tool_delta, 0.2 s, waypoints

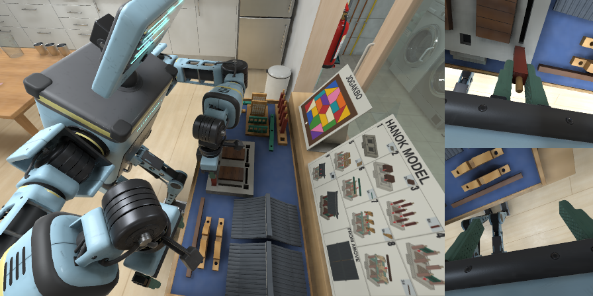R -122 476 112, 0 100 0, -28 0 -96, 110. L -38 592 391, 1 100 0, -12 0 -99, 17. Base. Camera 1506, -1 76 65, 100 1 0

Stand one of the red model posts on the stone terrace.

L500500505500500500483 B500500500
